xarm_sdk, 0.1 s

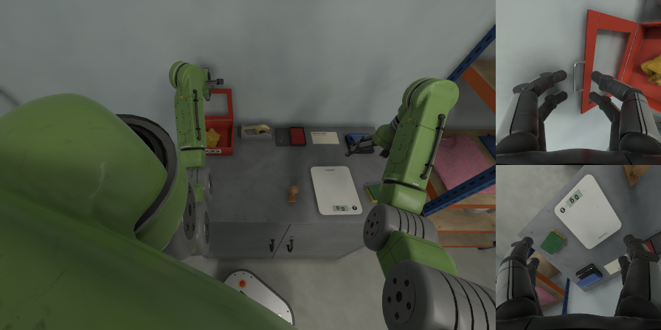R 635 -40 244, 0 0 -100, 0 100 0, 126, tips 18 -74 147, 18 74 147, -18 74 147, -18 -74 147. L 563 626 269, 60 46 -66, -52 -40 -75, 34, tips 18 25 146, 18 -25 147, -18 -25 146, -18 25 147. Base. Head 37 57. Camera 91 45 811, 43 33 -84, 61 -79 0
right.set_servo_cartesian([635.2, -40.2, 244.1, -179.9, -0.1, 180.0])
right.set_gripper_position(850)
right.move_thumb(18.4, -73.8, 146.7)
right.move_index(18.4, 73.6, 146.7)
right.move_middle(-18.4, 73.6, 146.7)
right.move_ring(-18.4, -73.6, 146.7)
left.set_servo_cartesian([562.8, 625.6, 269.1, -131.1, -0.3, -52.6])
left.set_gripper_position(229)
left.move_thumb(18.4, 25.0, 146.4)
left.move_index(18.4, -25.0, 146.6)
left.move_middle(-18.4, -24.9, 146.5)
left.move_ring(-18.4, 25.0, 146.8)
base.move(0.0, 0.0, 0.0)
head.move(37.5, 57.0)

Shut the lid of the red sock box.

right.set_servo_cartesian([635.1, -39.9, 244.2, -180.0, -0.1, 180.0])
left.set_servo_cartesian([565.8, 628.1, 266.9, -130.2, -0.1, -52.7])
left.set_gripper_position(233)
left.move_thumb(18.4, 24.6, 146.7)
left.move_index(18.4, -25.2, 146.7)
left.move_middle(-18.4, -25.1, 146.5)
left.move_ring(-18.4, 25.3, 146.9)
base.move(-0.1, -0.1, 0.0)
head.move(37.4, 56.8)
